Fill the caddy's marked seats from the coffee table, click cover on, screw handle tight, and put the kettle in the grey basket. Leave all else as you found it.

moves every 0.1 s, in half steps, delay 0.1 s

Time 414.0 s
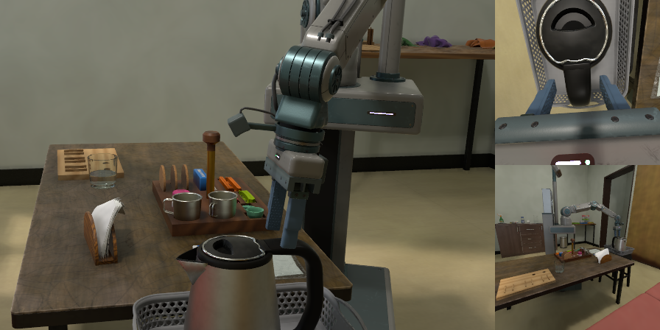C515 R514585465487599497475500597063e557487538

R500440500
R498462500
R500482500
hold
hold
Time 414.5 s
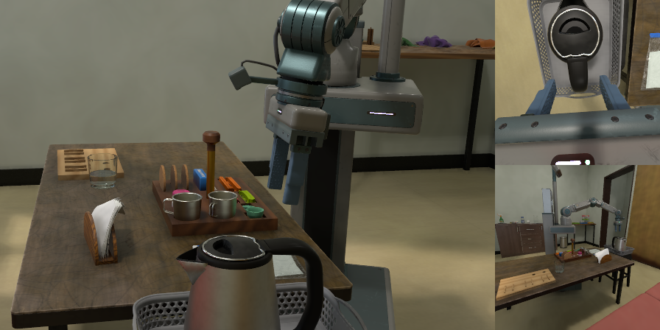C515 R514571465487599497475500597063e557479540

hold
R498500500
hold
hold
hold
hold
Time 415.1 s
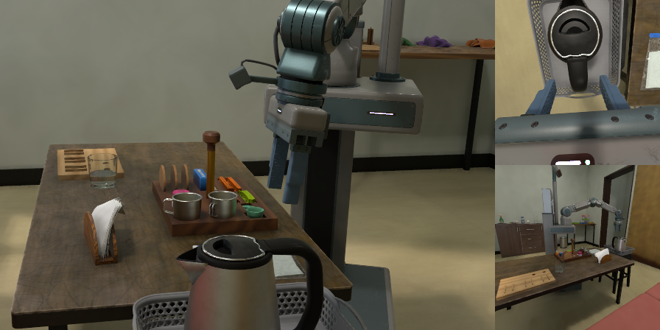C515 R514571465487599497475500597063e557479540

hold
hold
hold
hold
hold
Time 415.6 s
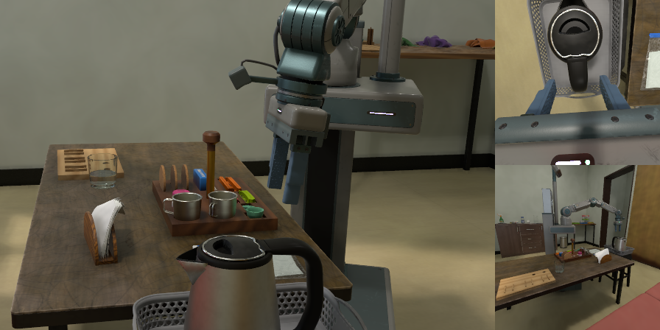C515 R514571465487599497475500597063e557479540

done
